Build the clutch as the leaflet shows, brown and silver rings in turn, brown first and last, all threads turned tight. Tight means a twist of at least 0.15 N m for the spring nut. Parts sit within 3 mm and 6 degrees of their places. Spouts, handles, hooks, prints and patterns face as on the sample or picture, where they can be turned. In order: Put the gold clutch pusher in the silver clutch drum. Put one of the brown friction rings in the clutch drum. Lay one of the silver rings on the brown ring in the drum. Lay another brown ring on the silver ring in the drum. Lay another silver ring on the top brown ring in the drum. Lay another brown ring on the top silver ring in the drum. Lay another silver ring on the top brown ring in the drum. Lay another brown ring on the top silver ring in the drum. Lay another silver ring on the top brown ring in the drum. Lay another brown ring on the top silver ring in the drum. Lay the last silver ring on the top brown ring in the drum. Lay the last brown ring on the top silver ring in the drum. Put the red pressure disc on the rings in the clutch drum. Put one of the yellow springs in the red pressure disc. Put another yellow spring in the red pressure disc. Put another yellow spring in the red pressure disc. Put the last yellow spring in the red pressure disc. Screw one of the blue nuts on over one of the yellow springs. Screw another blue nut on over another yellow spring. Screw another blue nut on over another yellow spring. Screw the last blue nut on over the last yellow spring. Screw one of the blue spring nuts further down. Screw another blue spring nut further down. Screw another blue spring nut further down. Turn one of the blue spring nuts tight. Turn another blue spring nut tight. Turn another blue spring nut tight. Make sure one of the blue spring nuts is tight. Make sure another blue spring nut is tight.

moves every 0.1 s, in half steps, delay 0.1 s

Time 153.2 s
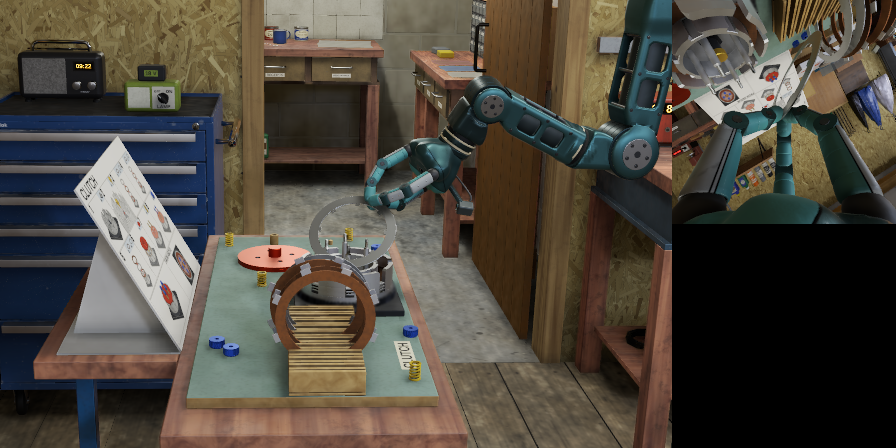C516 R520601638417541462482416448000t500491652i504502651m495503651e626583660

R510534557448514495500
R508528540464510497500
R505522524478508499500
R502512509490504500500
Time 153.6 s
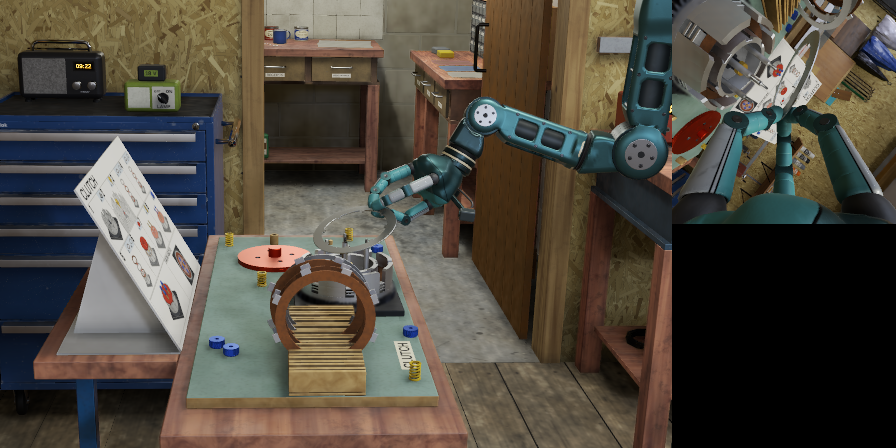C516 R522607650414529457476404483000t500491652i504502651m495503651e632583661

R502504502
hold
hold
R500500498500504500500
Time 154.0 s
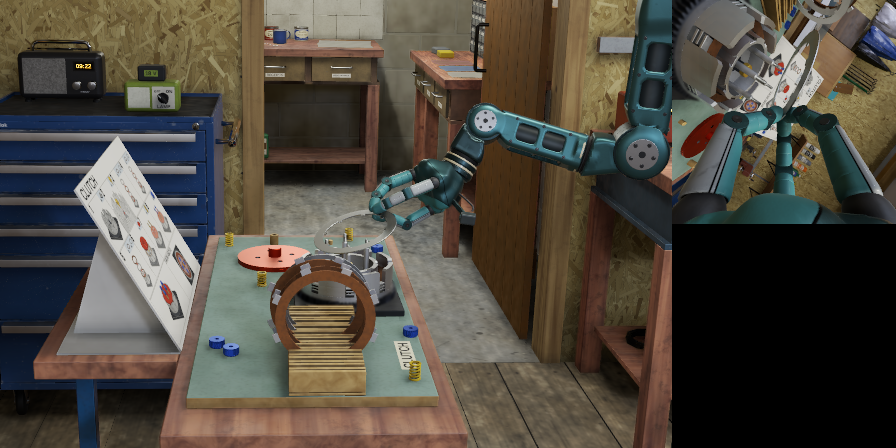C516 R522608651414527458476404488000t500491652i504502651m495503651e632583661

R500502498500510502500
R503504496501518504500
R505506497503528507500
R507508495504534509500
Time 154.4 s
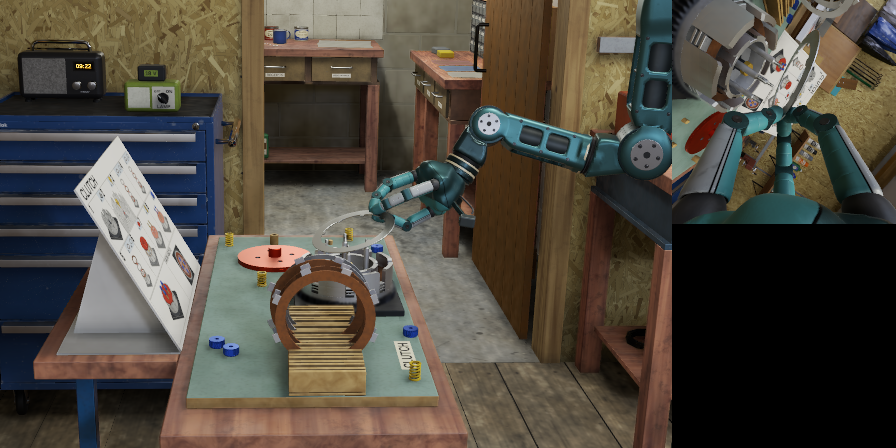C516 R522609651411526464476404489000t500491652i504502651m495503651e635583661

R505508497504536511500
R505514497502532509500
R504520499501526506500
R502528498501518504500
